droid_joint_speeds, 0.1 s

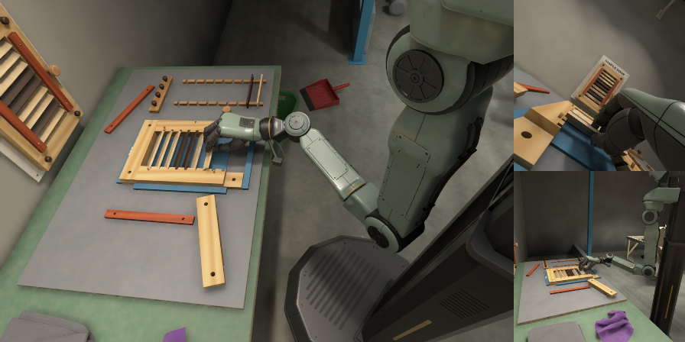R joints 14 -12 115 71 -52 -67, 558 91 56, 59 42 -69, 57 39 72, 1, tips 19 45 149, 31 66 150, 7 66 150, -14 52 67. Torso joints 576. Base. Camera 16 401 746, 44 -38 -81, -74 -66 -10

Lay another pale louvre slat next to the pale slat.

[-0.07, 0.02, -0.16, 0.20, 0.14, -0.23, 1.00, 0.000, 0.000, 0.000, 0.000, 0.000, 0.000, 0.000, 0.000, 0.000, 0.000, 0.000, 0.000, 0.000, 0.000, 0.000, 0.00]
